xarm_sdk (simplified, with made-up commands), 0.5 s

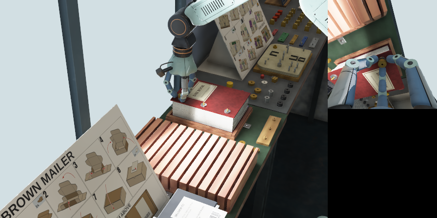R 546 154 98, 0 0 -100, 79 -61 0, 24, tips 0 -20 146, 17 10 146, -17 10 146. Base. Camera -257 1131 894, 55 -62 -56, -74 -67 0
arm.set_servo_cartesian([545.9, 153.8, 97.7, -180.0, -0.1, 52.6])
arm.set_gripper_position(143)
arm.move_thumb(0.0, -20.0, 146.4)
arm.move_index(17.4, 9.6, 146.4)
arm.move_middle(-17.1, 10.2, 146.4)
base.move(0.0, 0.0, 0.0)

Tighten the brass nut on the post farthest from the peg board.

arm.set_servo_cartesian([545.8, 153.8, 97.7, -180.0, -0.3, 111.6])
arm.set_gripper_position(146)
arm.move_index(16.9, 9.2, 146.3)
arm.move_middle(-17.3, 10.2, 146.4)
